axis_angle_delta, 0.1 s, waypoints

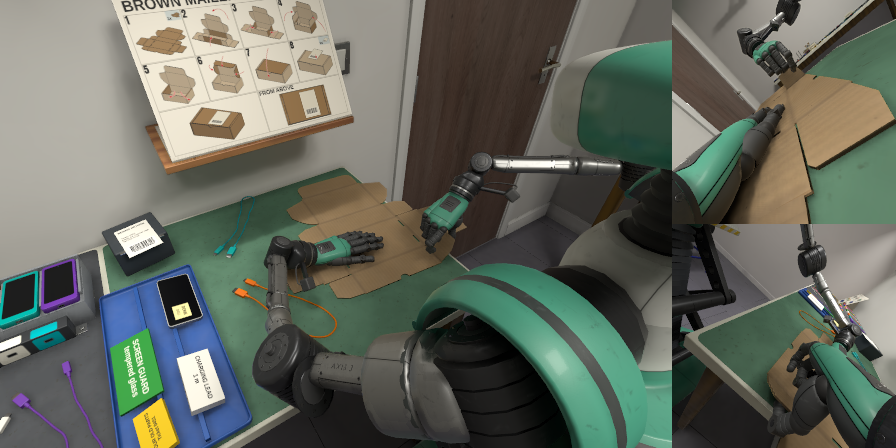R 408 -116 869, -3 15 -99, -18 97 15, 27, tips 16 18 107, 16 75 107, 6 44 74, -10 40 66, -21 39 60. L 520 64 795, -4 -45 -89, 8 89 -45, 30, tips 55 -104 75, 26 -144 96, 4 -154 101, -18 -145 97, -40 -123 86. Base. Camera -32 432 1502, 66 -39 -64, -52 -86 -2

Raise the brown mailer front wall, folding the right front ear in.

right position: 0.5 2.5 2.1; rotation: -0.15 0.01 -0.99 7.6; thumb: 0.0 0.0 0.0; index: 0.0 0.1 0.0; middle: 0.0 0.0 0.2; ring: 0.0 0.0 0.0; little: 0.0 0.0 0.1
left position: -0.1 0.3 -1.6; rotation: 1.00 -0.02 0.01 2.6; gripper: 1.6; thumb: 0.1 0.2 0.3; index: 0.1 0.5 0.6; middle: 0.1 0.8 0.8; ring: 0.1 0.5 0.5; little: 0.0 0.1 0.1
base: 0.0 0.0 0.0
